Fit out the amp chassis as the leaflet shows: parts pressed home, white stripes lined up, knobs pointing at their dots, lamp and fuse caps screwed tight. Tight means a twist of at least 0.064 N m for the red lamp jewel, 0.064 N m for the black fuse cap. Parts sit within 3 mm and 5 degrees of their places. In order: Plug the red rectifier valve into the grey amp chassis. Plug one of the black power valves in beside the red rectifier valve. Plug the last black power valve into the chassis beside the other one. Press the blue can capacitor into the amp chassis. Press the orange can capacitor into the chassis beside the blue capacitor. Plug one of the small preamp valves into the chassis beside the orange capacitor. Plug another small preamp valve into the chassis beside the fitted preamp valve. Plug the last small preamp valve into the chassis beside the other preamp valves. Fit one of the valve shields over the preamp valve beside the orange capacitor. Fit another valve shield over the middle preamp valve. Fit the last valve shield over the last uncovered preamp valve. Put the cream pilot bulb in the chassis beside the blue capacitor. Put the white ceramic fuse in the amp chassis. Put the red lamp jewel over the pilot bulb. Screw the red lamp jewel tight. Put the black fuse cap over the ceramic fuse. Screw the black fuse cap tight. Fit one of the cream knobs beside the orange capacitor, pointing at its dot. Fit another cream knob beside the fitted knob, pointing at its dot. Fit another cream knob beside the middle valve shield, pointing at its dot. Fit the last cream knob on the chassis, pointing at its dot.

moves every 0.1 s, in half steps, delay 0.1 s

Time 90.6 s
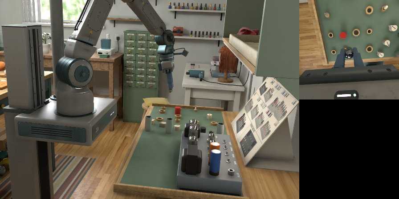C517 R533589598518598498485500401019e463474565

R533498381
R535498383
R535498381
R535498381
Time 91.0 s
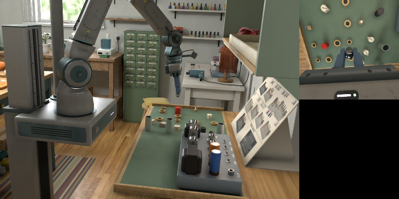C517 R539589574517598498485500401019e465473556

R535498381
R535498383
R533498383
R533498381498500500500
